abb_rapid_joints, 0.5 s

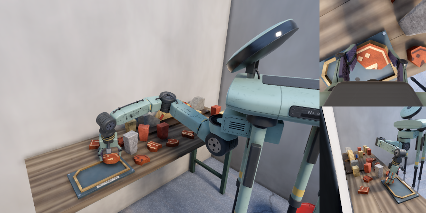R joints 25 106 -92 97 89 -96 121, 753 157 58, 21 -25 -94, -76 -64 0, 82. Torso joints 590. Base. Camera 147 793 657, 42 -84 -36, -89 -45 1
MoveAbsJ [24.6,106.1,-92.3,97.1,89.5,-95.9,121.2], vmax, fine, tool0;
g_MoveTo 82.1;
Set_torso [590.1];
Set_base [0.0,0.0,0.0];

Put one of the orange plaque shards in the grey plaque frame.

MoveAbsJ [24.6,105.4,-92.7,98.0,88.9,-95.6,122.1], vmax, fine, tool0;
g_MoveTo 72.9;
Set_torso [591.6];
Set_base [-0.2,-0.1,0.0];
